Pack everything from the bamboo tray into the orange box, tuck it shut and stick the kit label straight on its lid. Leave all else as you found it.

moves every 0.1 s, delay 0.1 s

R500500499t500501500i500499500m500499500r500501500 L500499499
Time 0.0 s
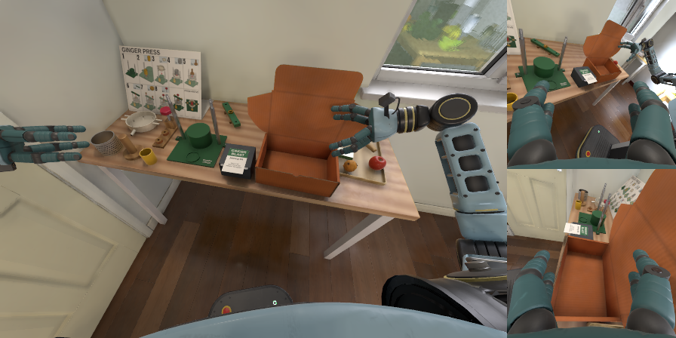C551 R557580351416546530520476595112t519434631i519566631m481566631r481434631e609589266 L404563320580535548560458432112t519566631i519434631m481434631r481566631e377576227

R504504495499503500500t500512500i500488500m500488500r500512500
R511512490497507499500
R517516480494512498500t500511500i500489500m500489500r500511500
R521516472492516497500t500510499i500490499m500490499r500510499
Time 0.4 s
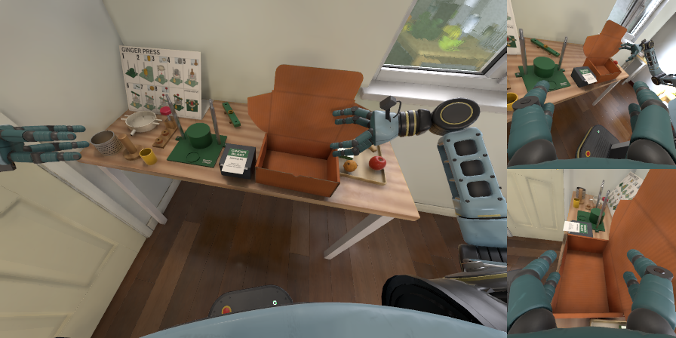C551 R560583348419547534527478594092t519446631i519555632m481555632r481445632e610591261 L404562320580536548559457432112t519566631i519434631m481434631r481566631e377576227

R520510465491519496500t500510500i500490500m500490500r500510500 L501500498
R517503463490520496500t500504501i500494501m500494501r500506501
R509490464489521496500t500514500i500479500m500479500r500521500
R498477469489521496500t500504500i500495500m500495500r500505500
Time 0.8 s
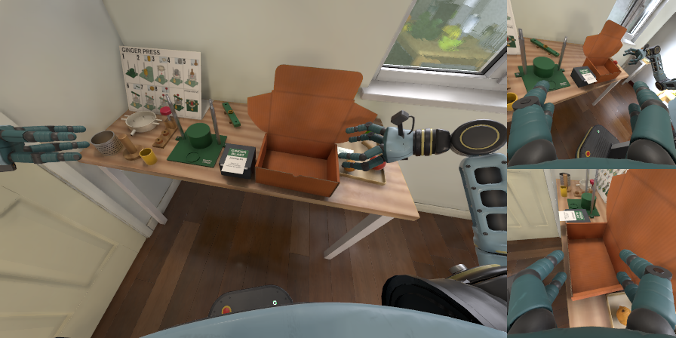C551 R565585339429554545545486588076t519454632i519546632m481546632r481454632e609593250 L404563320580535548559458432112t519566631i519434631m481434631r481566631e376576227

R488471484489521496500t500513498i500481498m500481498r500519498
R480475505489521496500t500495499i500507499m500507499r500493499
R481488522490521497500
R487504530490521497500
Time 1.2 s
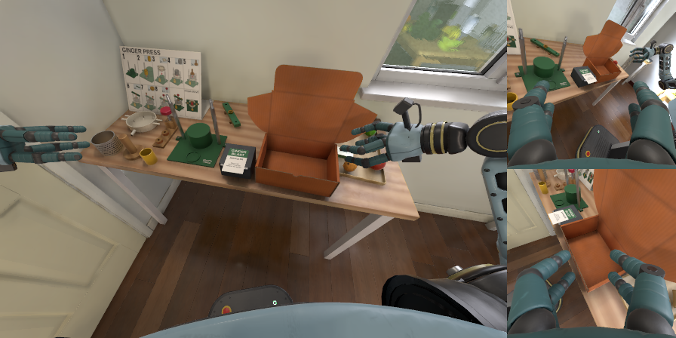C551 R562577336444564553565494576058t519461631i519536631m481536631r481464631e613589247 L404563320580535548560458432112t519566631i519434631m481434631r481566631e377576227

R496518530490521497500
R504528527490521496500
R510533520491519497500
R514534511493515497500
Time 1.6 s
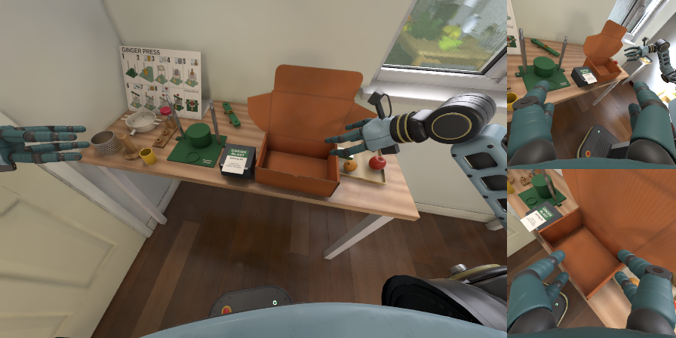C551 R561584346461573556581499558072t519456631i519544631m481544631r481456631e619577255 L404563320580536548560458432112t519566631i519434631m481434631r481566631e377576227

R513527504496510498500
R509516500498506499500
hold
hold
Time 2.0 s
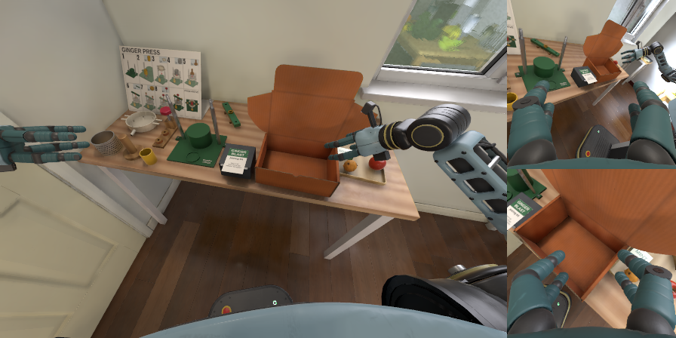C551 R564592348469576557588500548072t519456631i519544631m481544631r481456631e619576255 L404563320580536548560458432112t519566631i519434631m481434631r481566631e377576227

R500500499
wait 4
R501499498
hold
hold
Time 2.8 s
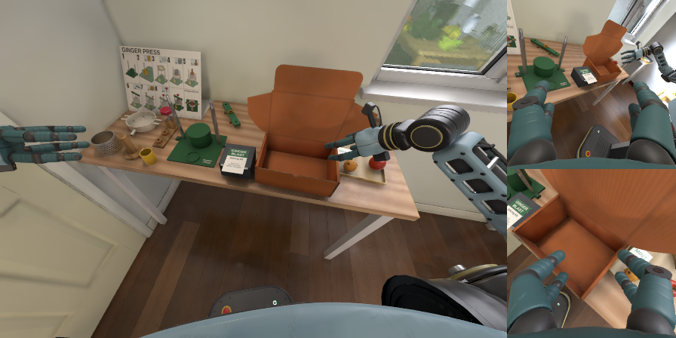C551 R565592348469576557588500548072t519456631i519544631m481544631r481456631e619576255 L404563320580536548560458432112t519566631i519434631m481434631r481566631e377576227

hold
B500499500
B501492500
B502481500
B503467501
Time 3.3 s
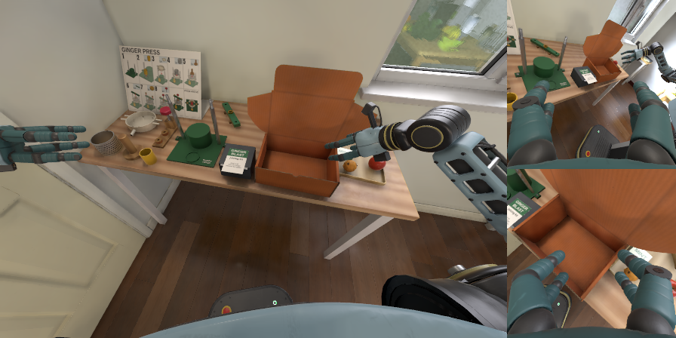C551 R565592348469576557588500548072t519456631i519544631m481544631r481456631e620576255 L405563320580535548559457432112t519566631i519434631m481434631r481566631e378576227

B505455501
B506446501
B507441501
B507438501
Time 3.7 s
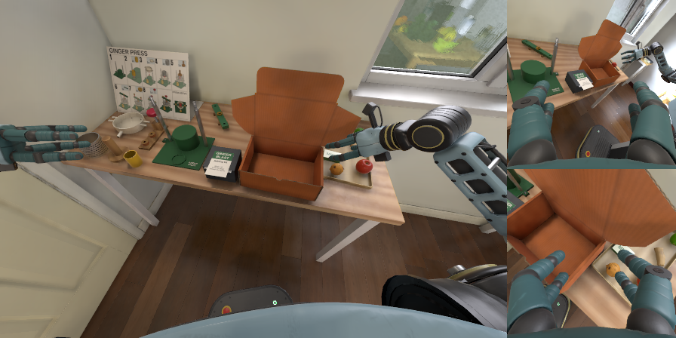C551 R565592348469576557588500548072t519456631i519544631m481544631r481456631e620576255 L405563320580536548560458432112t519566631i519434631m481434631r481566631e377576227

B506438501
B506441501
B506447501
B505456501
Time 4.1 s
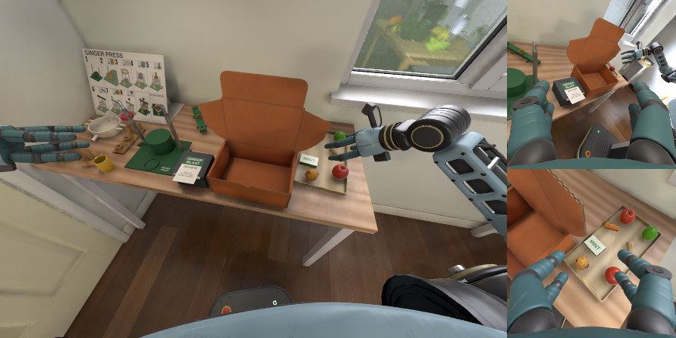C551 R564592347469576557588500548072t519456631i519544631m481544631r481456631e619576255 L404563320580536548560458432112t519566631i519434631m481434631r481566631e376576227

B503467501
B502479501
hold
hold
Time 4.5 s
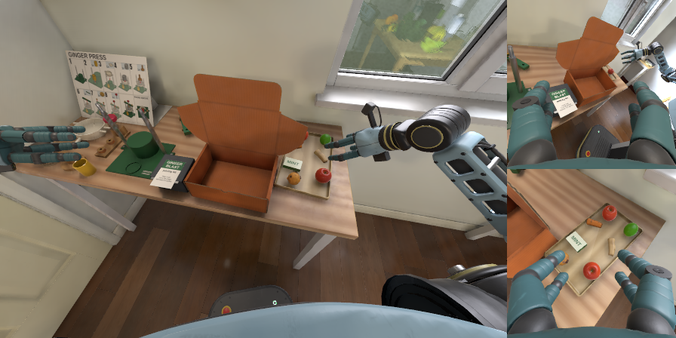C551 R564593347469576557588501548072t519456631i519544631m481544631r481456631e618576255 L404562320580536548560458432112t519566631i519434631m481434631r481566631e375577226

hold
hold
hold
hold
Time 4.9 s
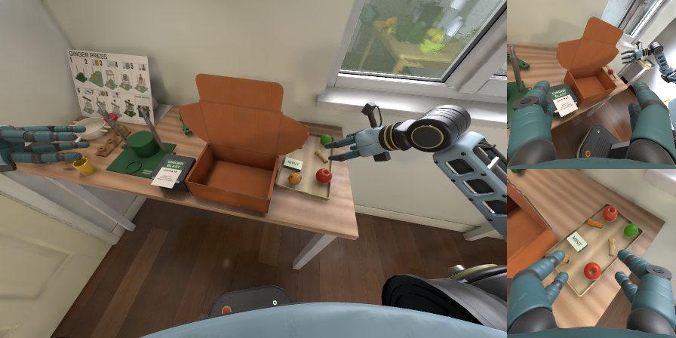C551 R565592348469576557588500548072t519456631i519544631m481544631r481456631e620576255 L404563320580535548559457432112t519566631i519434631m481434631r481566631e377576227

L502498499500500499500
L503493500499499495500
L507484502496497487500e500499499
L512472504492494477500e499498498
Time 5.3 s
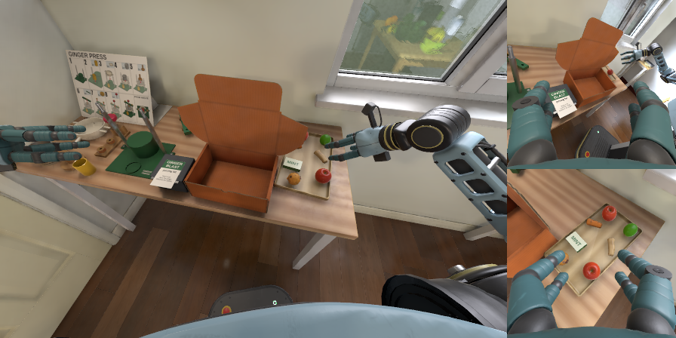C551 R565592348469576557588500548072t519456631i519544631m481544631r481456631e619576255 L405562320581534548559456432112t519566631i519434631m481434631r481566631e377577227

L515459505488492465500e499498496
L515447506482492453500e500500495
L510437507476494442500e500499495
L501430509468497431500e500499495
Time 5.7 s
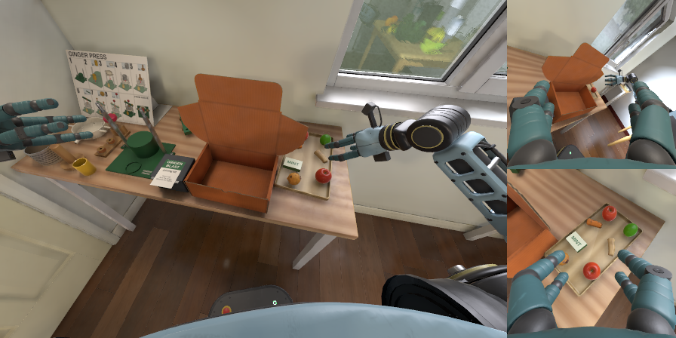C551 R565592348469576557588500548072t519456631i519544631m481544631r481456631e619576255 L409549322585511552544430444112t519566631i519434631m481434631r481566631e376576226

L489429511460501421500e500499494
L475434515453507411500e500500493
L462448521447513403500e500500493
L452469529442520396500e500500493
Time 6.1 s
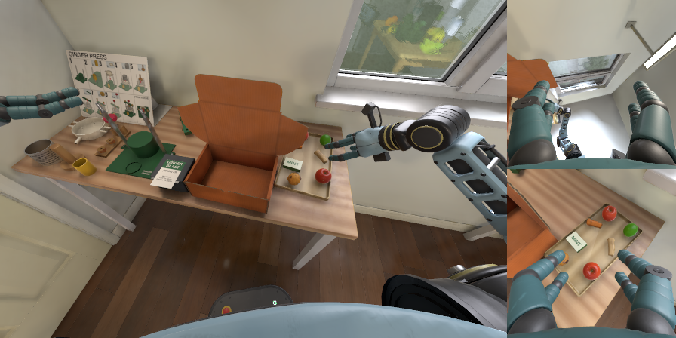C551 R565592348469576557588500548072t519456631i519544631m481544631r481456631e619576255 L407525326572464559468407482112t519566631i519434631m481434631r481566631e376574224

L448496535440525391500e500499493
L451525539439528388500e500498494
L462553539439527387500
L479576533439525388500
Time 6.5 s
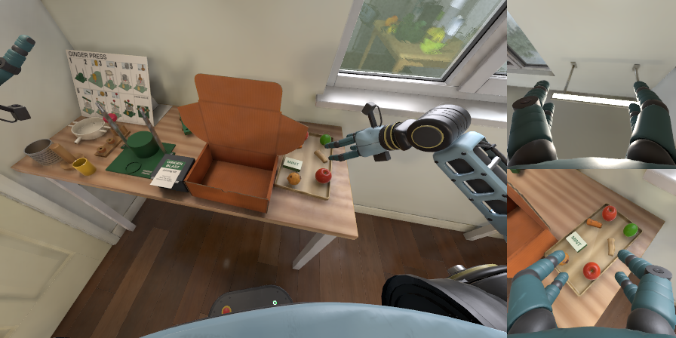C551 R565592348469576557588500548072t519456631i519544631m481544631r481456631e619576255 L389519338528447580408509538112t519566631i519434631m481434631r481566631e376573222

L501590522438521392500e500498495
L523596507438517398500e499496495
L540592491439513408500e499495496
L552581478441510419500e498495496
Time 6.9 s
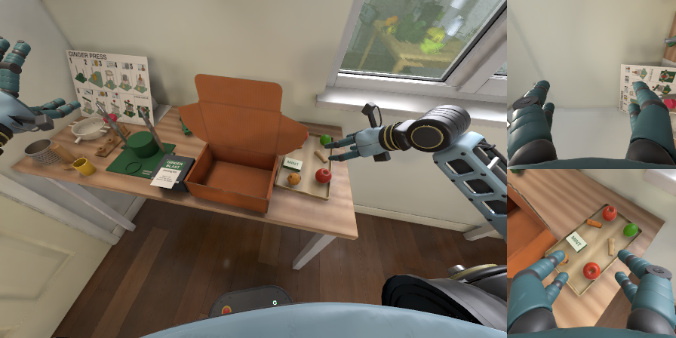C551 R565592348469576557588500548072t519456631i519544631m481544631r481456631e619576255 L386548348511494599502600506112t519566631i519434631m481434631r481566631e376573220

L557567468444508431500e498493497
L555552463449506443500e498493498
L549537462456505455500
L539525467465505467500
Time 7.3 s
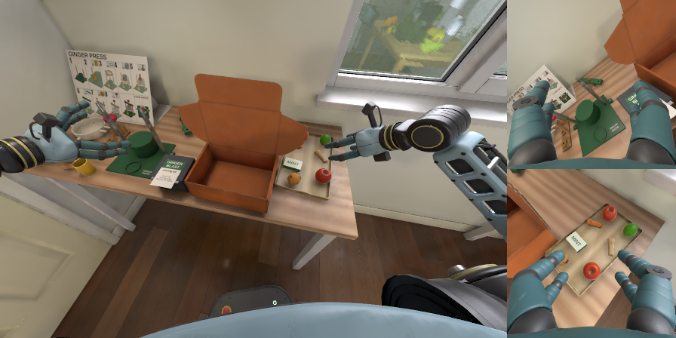C551 R565592348469576557588500548072t519456631i519544631m481544631r481456631e619576255 L404574339536538585572547449112t519566631i519434631m481434631r481566631e375572218

L528514475475504478500
L516507484485503488500
hold
hold
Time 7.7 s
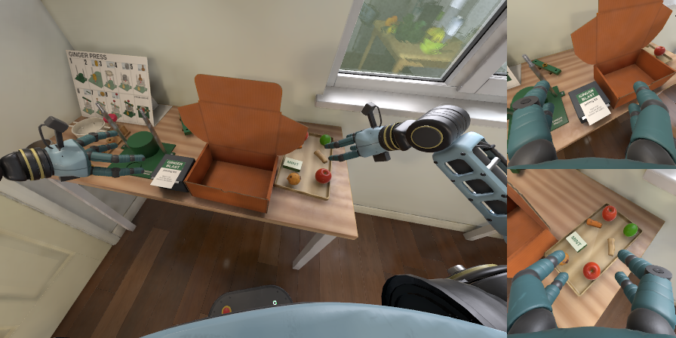C551 R565592348469576557588500548072t519456631i519544631m481544631r481456631e619576255 L416581330553550569578502438112t519566631i519434631m481434631r481566631e375571218

hold
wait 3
L500499498
hold
L500499498
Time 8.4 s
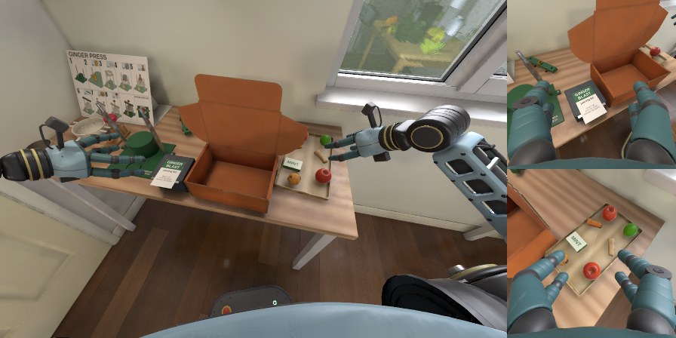C551 R565592348469576557588500548072t519456631i519544631m481544631r481456631e619576255 L416581329554550567578500437112t519566631i519434631m481434631r481566631e375571218

hold
L500499499
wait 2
R493509498500501500500t500503500i500496500m500496500r500504500
R484520498500503500500t500512500i500483499m500483499r500517499
R476531501501509500500t500505500i500493500m500493500r500507500
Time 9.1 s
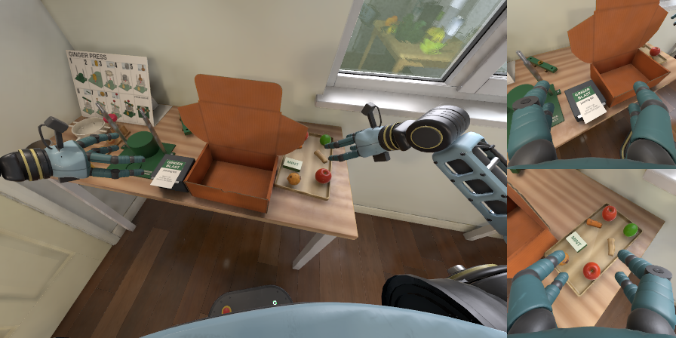C551 R564593348469576557588500547071t519456631i519544631m481544631r481456631e619576255 L416581329554550567578500437112t519566631i519434631m481434631r481566631e375571218

R472535504501515500500t500515499i500478497m500478497r500521497
R470533505502520501500t500497500i500505500m500505500r500495500
R470529503502522501500
R468525498503523501500
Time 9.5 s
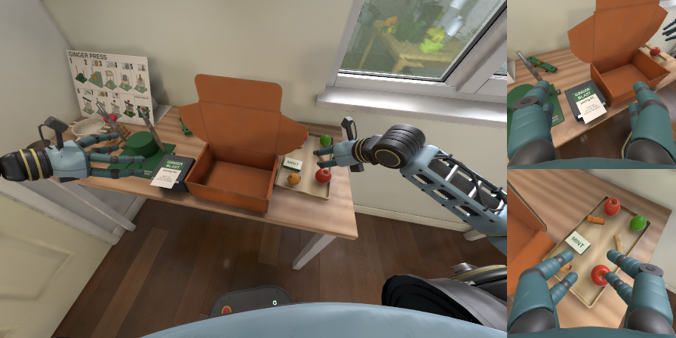C551 R556604349478576561594500534043t519468630i519528630m481528630r481472630e619575260 L416581329554550567578500437112t519566631i519434631m481434631r481566631e375571218

R465522492503522500500
R463519485503522500500
R462518480502521500500
R468517481502519501500
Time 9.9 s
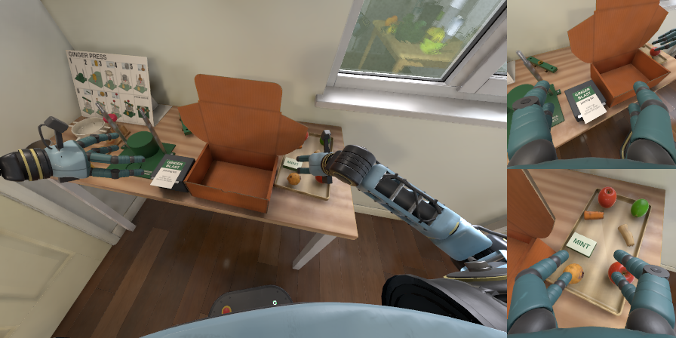C551 R545613347495574567600499508061t519461631i519539631m481539631r481461631e608591267 L416581329554550567578500437112t519566631i519434631m481434631r481566631e375571218

R477515485502515500500
R488511491501510500500
hold
L501499499
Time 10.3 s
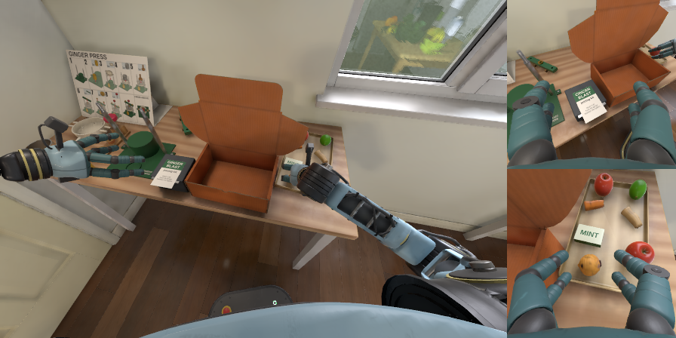C551 R536618342509573568599500488062t519461631i519539631m481539631r481461631e595602269 L416581329554550567578500437112t519566631i519434631m481434631r481566631e376571218

hold
hold
R500508503t500505500i500495500m500495500r500505500
R500517507
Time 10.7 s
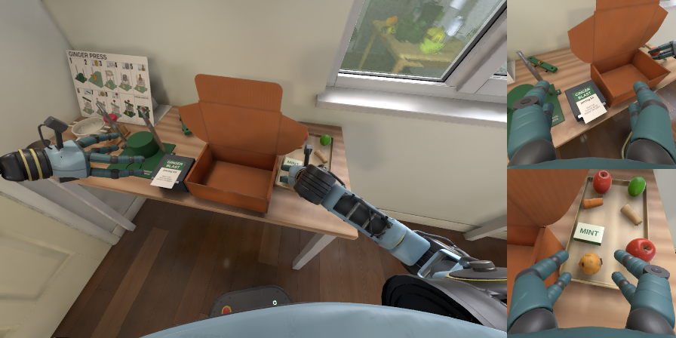C551 R536619342509573568599500487061t519462631i519539631m481538631r481462631e595602269 L416581329554550567578500437112t519566631i519434631m481434631r481566631e375571218

R500526509t500505500i500495500m500495500r500505500e501501497
R500529510t500505500i500495500m500495500r500505500
R500527508501499500500t500505500i500495500m500495500r500505500
R500522505t500505500i500495500m500495500r500505500
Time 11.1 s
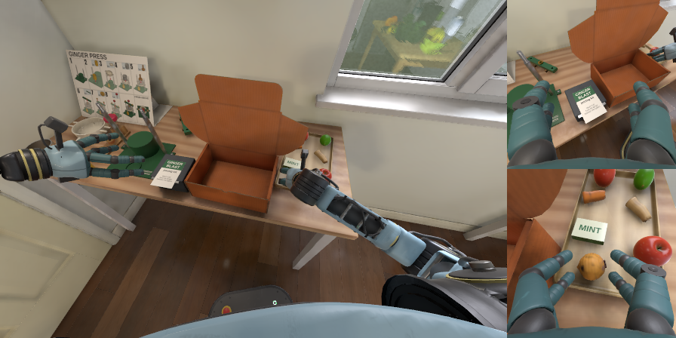C551 R536627345509573568599500487050t519467631i519533631m481533631r481467631e594603269 L416581329554550567578500437112t519566631i519434631m481434631r481566631e375571218

R500514502t500505500i500495500m500495500r500505500
R501507500t500505500i500495500m500495500r500505500
Rt500505500i500495500m500495500r500505500
R501500499t500504500i500495500m500495500r500505500
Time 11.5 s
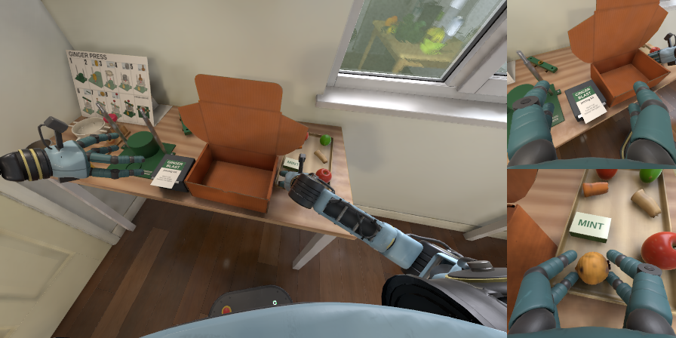C551 R535632346509573568599500488038t519473631i519528631m481528631r481472631e594603267 L416581329554550567578500437112t519566631i519434631m481434631r481566631e375571218

Rt500505500i500495500m500495500r500505500
Rt500504500i500495500m500495500r500505500
Rt500504500i500495500m500495500r500505500
Rt500504500i500495500m500500499r500501500
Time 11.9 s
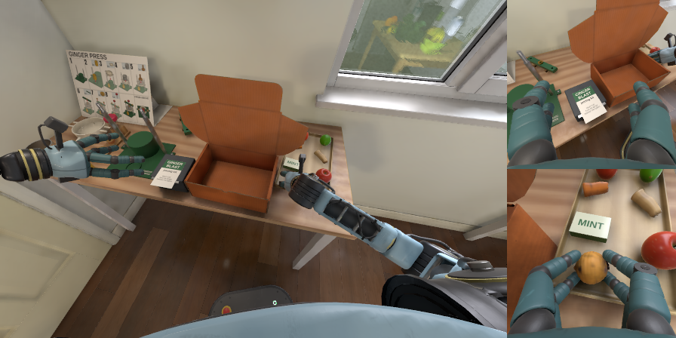C551 R535632346509573568599500488028t519479631i519522631m481523631r481476631e594603267 L416581329554550567578500437112t519566631i519434631m481434631r481566631e375571218

Rt500501500i500499500m500498500r500502500
Rt500504499i500493498m500492498r500508498
Rt500507498i500487496m500485496r500514496
Ri500488496m500487496r500513496
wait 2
R500488498500499500500i500490497
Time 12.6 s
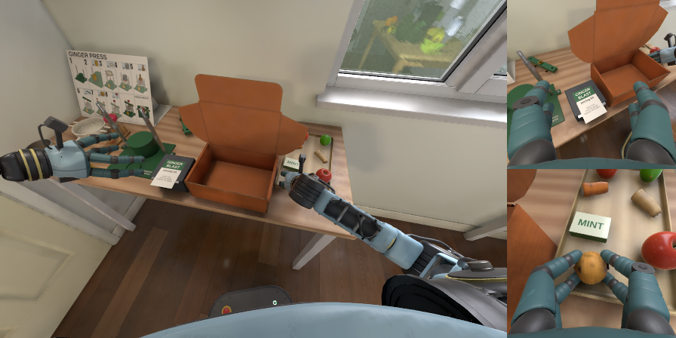C551 R535632346509573568599500488023t519480631i519520631m481521631r481477631e594603267 L416581329554550567578500437112t519566631i519434631m481434631r481566631e375571218

R499475497500496500500
R495457495500492500500e506491512
R490446494500488500500e505489518
R482444495500484500500t500508497i500489496m500487496r500514496e501489522
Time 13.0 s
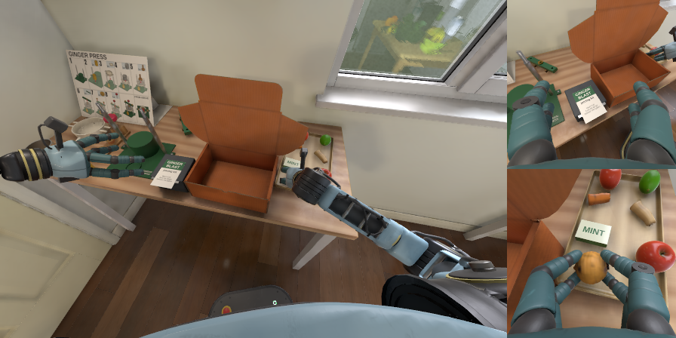C551 R534623345505573568600500493023t519480631i519520631m481521631r481477631e595602269 L416581329554550567578500437112t519566631i519434631m481434631r481566631e375571218

R475449496500480500500t500509497i500487495m500486495r500515495
R469459499500477500500t500510496i500485494m500484494r500517494
R465469501500476500500
R461479503500476500500i500485495
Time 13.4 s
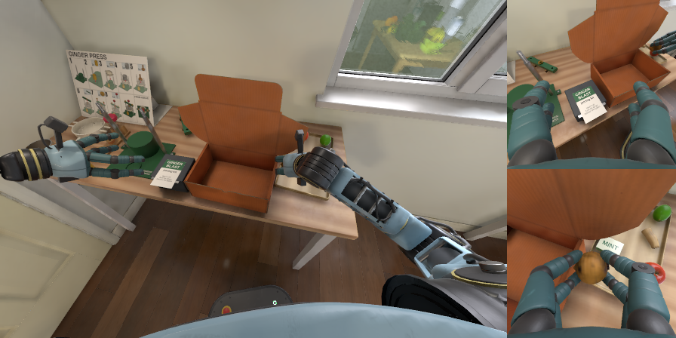C551 R525607344489573567599500516022t519481630i519520631m481521631r481478631e594599276 L416581329554550567578500437112t519566631i519434631m481434631r481566631e375571218

R457486505500476501500
R453491507500476501500e479498522
R449495509500476501500e476497523
R445500510500476500500e471497524
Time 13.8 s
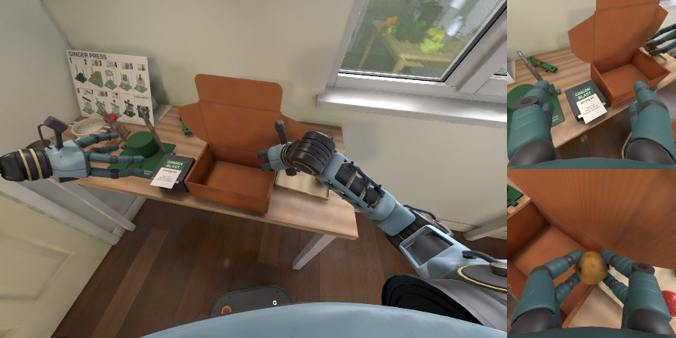C551 R508602347469573560589500546022t519481630i519520631m481521631r481478631e586598285 L416581329554550567578500437112t519566631i519434631m481434631r481566631e375571218

R441504511500476501500e467498523
R439510511501476501500e465499520
R438516510501477501500e464499517
R441524507501477501500e466499512
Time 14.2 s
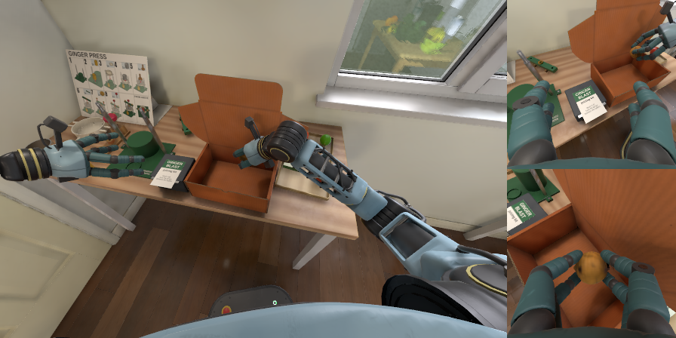C551 R490604350455574551575500566022t519481630i519520631m481521631r481478631e578597291 L416581329554550567578500437112t519566631i519434631m481434631r481566631e376571218

R444531504500477501500e469500509
R450538500500476501500
R455543497500476501500
R463545494501477501500
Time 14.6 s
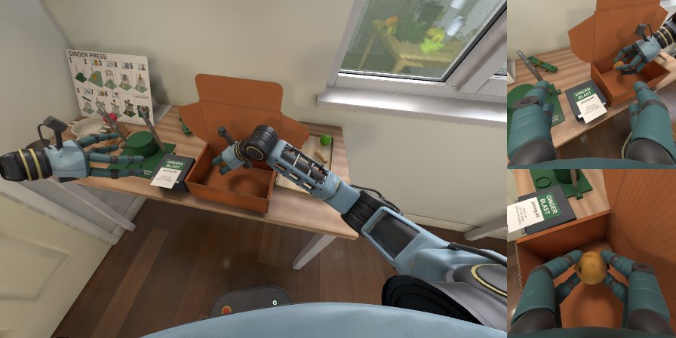C551 R470615351443574537554500584022t519481630i519520631m481521631r481478631e567597295 L416581329554550567578500437112t519566631i519434631m481434631r481566631e376571218

R469544493501479501500
R479537494501483501500
R486528496500487500500
R494517498500492500500
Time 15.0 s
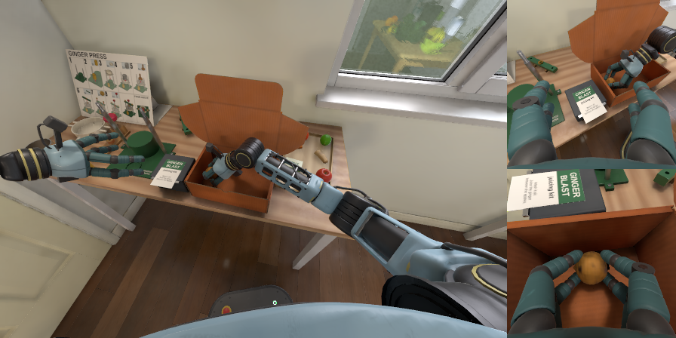C551 R460629349436573523533500594022t519481630i519520631m481521631r481478631e560598295 L416581329554550567578500437112t519566631i519434631m481434631r481566631e376571218

hold
hold
hold
hold
R501499499t500504499i500492498m500492498r500508498
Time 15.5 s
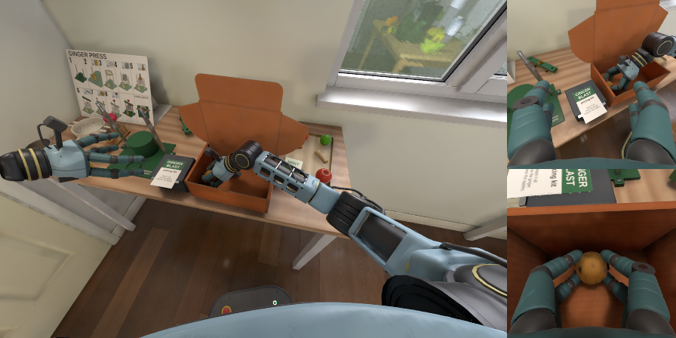C551 R458632349435573519528500596022t519481630i519520631m481521631r481478631e558598295 L416581329554550567578500437112t519566631i519434631m481434631r481566631e376571218

R503496499t500499500i500499500m500500501r500499500
R509489498t500498500i500502500m500502500r500498500
R518480498t500496500i500504500m500504500r500496500
R532470497t500489500i500511500m500510499r500490500
R544463496500500501500t500476500i500524499m500523499r500476499
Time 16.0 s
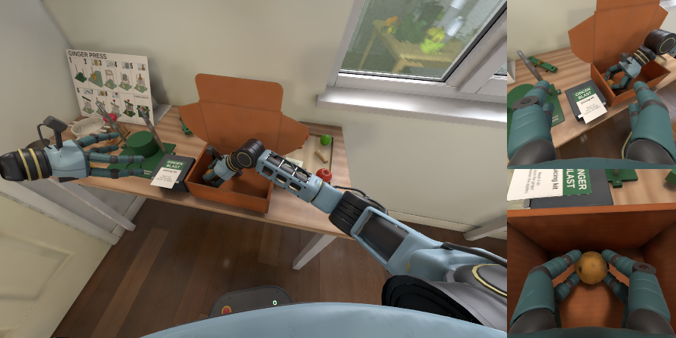C551 R461629348435573519528500596027t519479630i519522631m481524631r481475631e560598295 L416581329555550567578500437112t519566631i519434631m481434631r481566631e376571218

R553460494t500479501i500521500m500520500r500480500e547491497
R558461492500500501500m500514500r500487500e550489494
R560464490500500501500e552488489
R562468488500500502500e553488483
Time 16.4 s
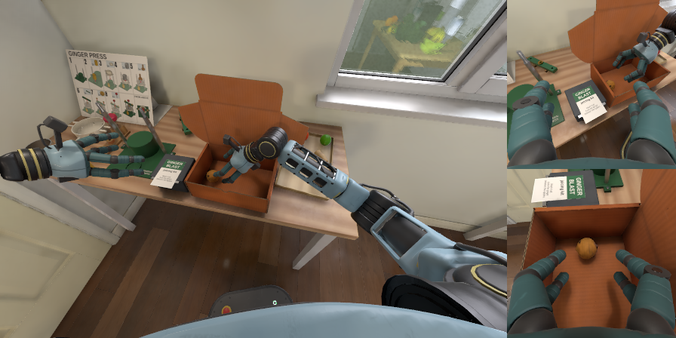C551 R477616347434572520529499596071t519456631i519543631m481544631r481456631e575595294 L416581329555550567578500437112t519566631i519434631m481434631r481566631e376571218

R563474484500501502500e555487476
R565478481501501503500e558484469
R566485478501502504500
R566492476501502504500
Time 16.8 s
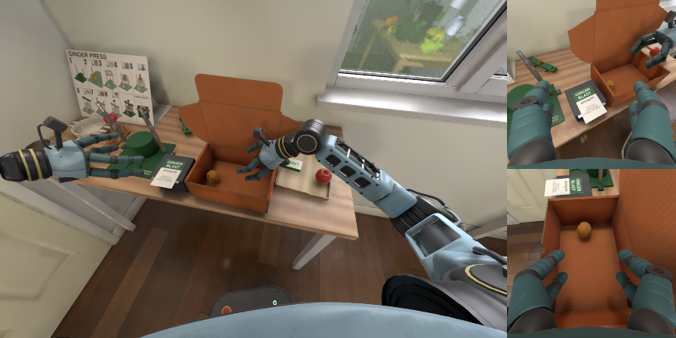C551 R498607343432570522530499595074t519455631i519545631m481545631r481455631e593591287 L416581329555550567578500437112t519566631i519434631m481434631r481566631e376571218

R566501476501502505500
R566508481501502505500
R563515494502502505500
R558520511502502504500
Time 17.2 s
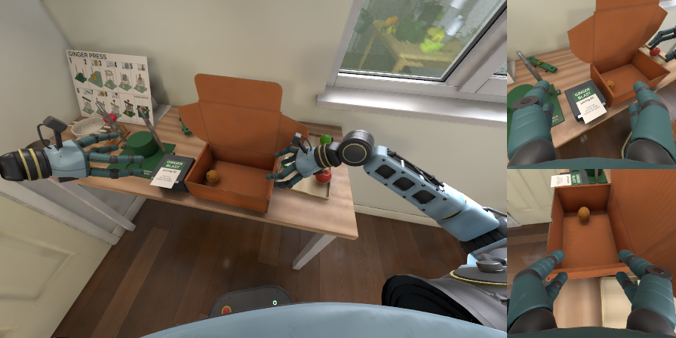C551 R522606335429565525533500594074t519455631i519545631m481545631r481455631e617575266 L416581329555550567578500437112t519566631i519434631m481434631r481566631e375571218

R548522533502502504500
R537522549501502503500
R525521559
R515520561
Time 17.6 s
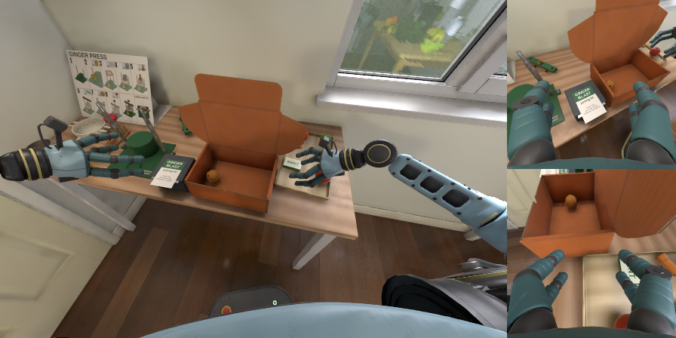C551 R537613344426562528535500594074t519455631i519545631m481545631r481455631e617576264 L416581329554550567578500437112t519566631i519434631m481434631r481566631e375571219

R506519553
R500516542
R497511525
hold
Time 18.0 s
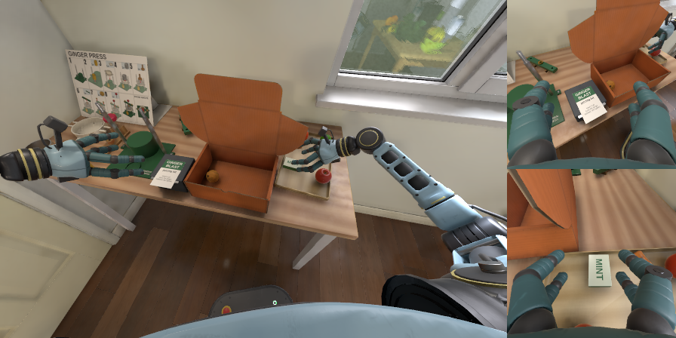C551 R541619363426561527535500594074t519455631i519545631m481545631r481455631e607587275 L416581329554550567578500437112t519566631i519434631m481434631r481566631e375571218

R499501503501501500500
hold
hold
hold
